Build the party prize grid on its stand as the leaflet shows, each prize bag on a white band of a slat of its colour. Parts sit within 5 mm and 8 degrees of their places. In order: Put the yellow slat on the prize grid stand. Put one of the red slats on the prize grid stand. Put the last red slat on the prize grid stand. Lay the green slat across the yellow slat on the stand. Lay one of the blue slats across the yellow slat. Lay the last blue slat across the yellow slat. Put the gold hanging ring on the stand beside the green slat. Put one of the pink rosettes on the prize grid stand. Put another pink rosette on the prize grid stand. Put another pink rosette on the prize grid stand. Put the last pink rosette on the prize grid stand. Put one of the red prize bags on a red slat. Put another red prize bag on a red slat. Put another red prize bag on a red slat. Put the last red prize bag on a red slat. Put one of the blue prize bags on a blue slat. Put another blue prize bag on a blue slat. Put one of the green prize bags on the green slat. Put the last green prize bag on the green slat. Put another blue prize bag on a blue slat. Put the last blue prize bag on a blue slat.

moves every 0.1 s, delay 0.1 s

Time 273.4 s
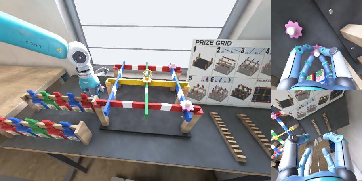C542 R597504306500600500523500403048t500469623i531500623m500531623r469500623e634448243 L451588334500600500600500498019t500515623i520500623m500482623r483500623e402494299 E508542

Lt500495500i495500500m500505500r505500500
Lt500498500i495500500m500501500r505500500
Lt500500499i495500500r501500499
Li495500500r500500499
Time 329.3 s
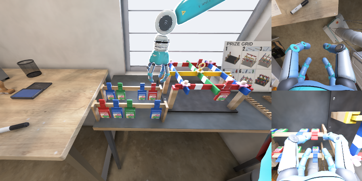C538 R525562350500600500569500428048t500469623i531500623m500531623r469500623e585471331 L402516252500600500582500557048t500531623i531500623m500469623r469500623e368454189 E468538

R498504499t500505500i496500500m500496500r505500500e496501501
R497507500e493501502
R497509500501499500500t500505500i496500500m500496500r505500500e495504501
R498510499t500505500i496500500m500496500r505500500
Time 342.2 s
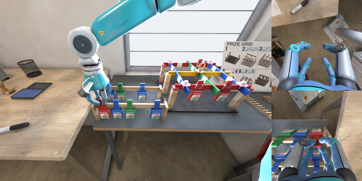C538 R466570321499600500431499572011t500489624i516500623m500513624r485500623e531485326 L402516252500600500582500557048t500531623i531500623m500469623r469500623e368454189 E468538

Rt500500499i495500500m500500499r501500500
Ri495500500
Ri495500500r500500499
Rt500504499i497500498m500495498r505500498
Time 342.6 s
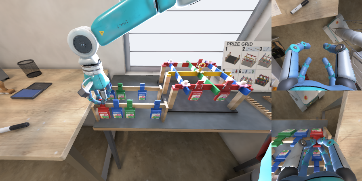C538 R466570321499600500431499572011t500489623i511500624m500514623r486500624e531485326 L402516252500600500582500557048t500531623i531500623m500469623r469500623e368454189 E468538

Rt500510495i489500493m500486493r514500493
R501497499t500515492i482500488m500479488r522500488
R501492499t500515490i479500486m500477486r523500486
R500486500i480500487m500479487
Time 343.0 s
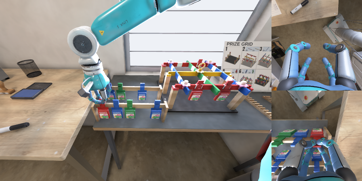C538 R466570321499600500431499572006t500492623i509500622m500511622r489500623e532485326 L402516252500600500582500557048t500531623i531500623m500469623r469500623e368454189 E468538

R500483499
R501482498t500514491
R501476496i481500487
R500468493
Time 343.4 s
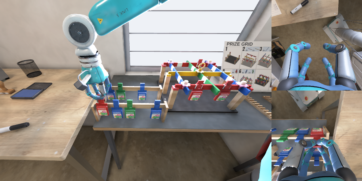C538 R466563320499600500431499572006t500492622i509500622m500511622r489500623e533481327 L402516252500600500582500557048t500531623i531500623m500469623r469500623e368454189 E468538

R501456492
R503446496500502500500e506465505
R513446506500511499500
R525453517500521499500
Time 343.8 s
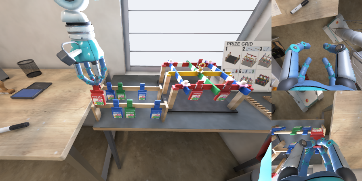C538 R467543319499600501433499574006t500492622i509500622m500511622r489500623e535469329 L402516252500600500582500557048t500531623i531500623m500469623r469500623e368454189 E468538

R537468528500531500500
R545483535500539500500
R548489537499542499500
R548490538499542499500
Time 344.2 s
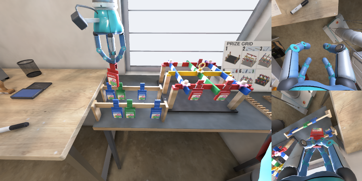C538 R483531332499600501477499597006t500492622i509500622m500511622r489500623e552459333 L402516252500600500582500557048t500531623i531500623m500469623r469500623e368454189 E468538

R548490538500542499500
R548490537500542499500e540490497
R548489537500542499500e538488494
R547489538501542500500
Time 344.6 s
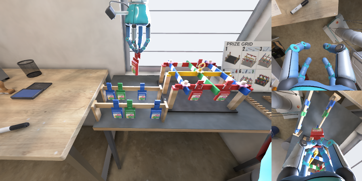C538 R504528348500600500539500592006t500492622i509500622m500511622r489500623e571456333 L402516252500600500582500557048t500531623i531500623m500469623r469500623e368454189 E468538

R548490537501542500500
R548489538501543499500
R548489538500543499500
R547489538500542500500
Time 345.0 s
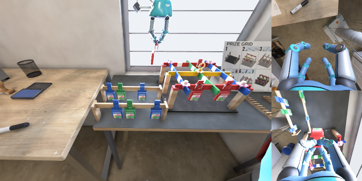C538 R525524365501600501587499550006t500492622i509500622m500511622r489500623e586453329 L402516252500600500582500557048t500531623i531500623m500469623r469500623e368454189 E468538

R548489538501541500500
R548490538501542500500
R548491538500542500500
R548493538500542500500e501501499
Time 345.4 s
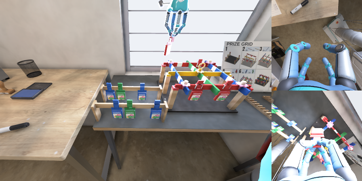C538 R547520381501600501599499488006t500492622i509500622m500511622r489500623e593453326 L402516252500600500582500557048t500531623i531500623m500469623r469500623e368454189 E468538

R546504537501540500500
R541518534501537500500
R532537526501528500500
R522549518501519500500
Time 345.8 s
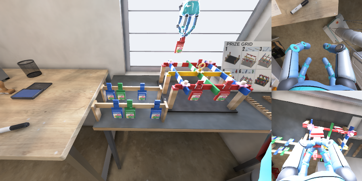C538 R566524396501600501577500436006t500492622i509500622m500511622r489500623e591457328 L402516252500600500582500557048t500531623i531500623m500469623r469500623e368454189 E468538

R512550509501510500500
R504544503
R501532500501501500500
R501520499
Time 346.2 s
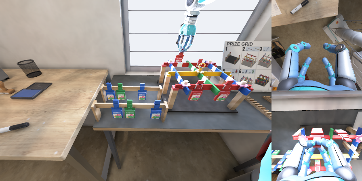C538 R570546400501600502568500426006t500492622i509500622m500511622r489500623e586470331 L402516252500600500582500557048t500531623i531500623m500469623r469500623e368454189 E468538

R500509499
R500503500
hold
hold
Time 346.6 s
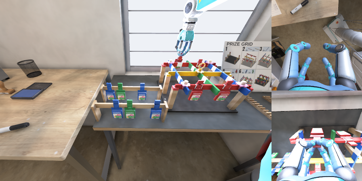C538 R570550400501600502567501426006t500492622i509500622m500511622r489500623e585473331 L402516252500600500582500557048t500531623i531500623m500469623r469500623e368454189 E468538

Rm499479486
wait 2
R500499498
R500500495
R501500494499499500500
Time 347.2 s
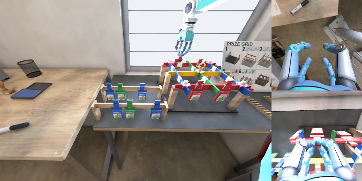C538 R570550399501600502567501426006t500492622i509500622m500511622r489500623e585473331 L402516252500600500582500557048t500531623i531500623m500469623r469500623e368454189 E468538

R501500494
R501500494
R501500493499500500500
R500500494
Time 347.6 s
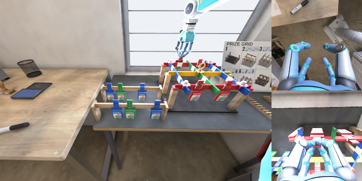C538 R570551397501600501568500427006t500492622i509500622m500511622r489500623e588472330 L402516252500600500582500557048t500531623i531500623m500469623r469500623e368454189 E468538

R500501494499500501500
R501501494m499479487
R501502495m499479487
R501503497m499479487
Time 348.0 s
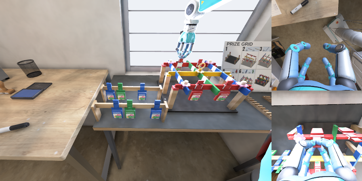C538 R570552395500600500568500427006t500492622i509500622m500511622r489500623e590472330 L402516252500600500582500557048t500531623i531500623m500469623r469500623e368454189 E468538

R500504498m499479486
R500504500m499479486
R500504500m499479487
R500504500m499479487
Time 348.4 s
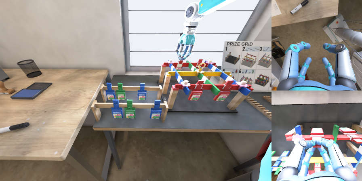C538 R570554394500600500568499427006t500492622i509500622m500511622r489500623e590473330 L402516252500600500582500557048t500531623i531500623m500469623r469500623e368454189 E468538

R501504500m499479487
R501504500m499479487
R500505500m499479486
R500504500m499479486
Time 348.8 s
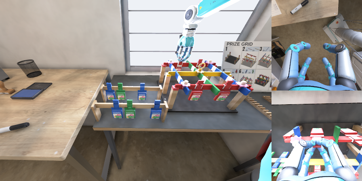C538 R570557395500600500568500427006t500492622i509500622m500511622r489500623e589474330 L402516252500600500582500557048t500531623i531500623m500469623r469500623e368454189 E468538

Rm499479487
Rm499479487
Rm499479487
Rm498479487
Rt500510494i486500491m499485491r515500491
R501501500t500503499i496500498m500495498r505500498
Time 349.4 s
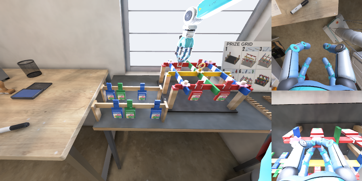C538 R570557395500600500568500427006t500492622i509500622m500511622r489500623e588475330 L402516252500600500582500557048t500531623i531500623m500469623r469500623e368454189 E468538

Rt500499500i501500500m500501500r499500500
R500501499t500498500i502500500m500502500r498500500
Rt500497500i503500500m500503500r497500500
R501500499t500495500i505500500m500504500r496500500
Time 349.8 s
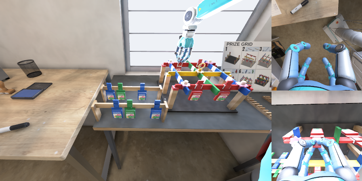C538 R570557395500600500568500427010t500490623i511500622m500513623r486500623e588475330 L402516252500600500582500557048t500531623i531500623m500469623r469500623e368454189 E468538

Rt500488500i511500500m500510500r490500500
Rt500490500i510500501m500512501
Rt500494500i507500501r495500500
Rm500502500
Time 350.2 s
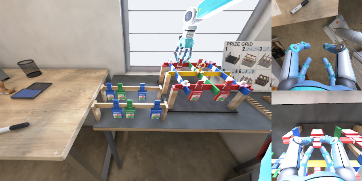C538 R570558395500600500568500427030t500479623i520500623m500523623r478500623e588475330 L402516252500600500582500557048t500531623i531500623m500469623r469500623e368454189 E468538

R500496499t500495500i506500500m500503500r495500500
R500489499t500491500i510500500m500506500r492500500
R500478500
R500466500r495500500
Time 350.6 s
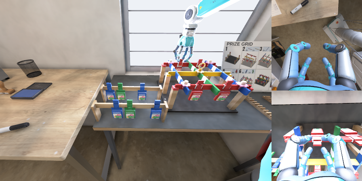C538 R570555395500600500568500427042t500472623i527500623m500528623r473500623e589474330 L402516252500600500582500557048t500531623i531500623m500469623r469500623e368454189 E468538

R497461496i502500500
R482473484m500501500e509476496
R466491473499499500500e504481497
R456505467
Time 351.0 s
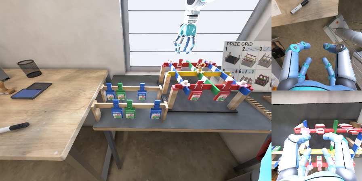C538 R564543391500600500568500427048t500470623i531500623m500530623r469500623e592465329 L402516252500600500582500557048t500531623i531500623m500469623r469500623e368454189 E468538

R454512465
R453515464
R454515464500499500500
R454516464
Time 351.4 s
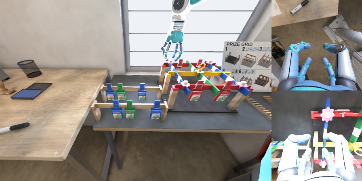C538 R544549376500600500569500428048t500470623i531500623m500531623r469500623e591463329 L402517252500600500582500557048t500531623i531500623m500469623r469500623e368454189 E468538

R454516464
R454515464
R455514466e470506507
R460513469e470507506
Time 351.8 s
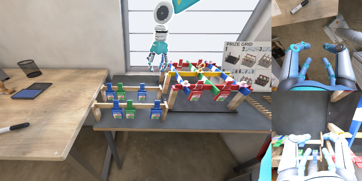C538 R524556361500600500570500428048t500470623i531500623m500531623r469500623e582465332 L402517252500600500582500557048t500531623i531500623m500469623r469500623e368454189 E468538

R467511474500499500500e474507504
R477507482e480506503
R485504488e485504501
R493501494
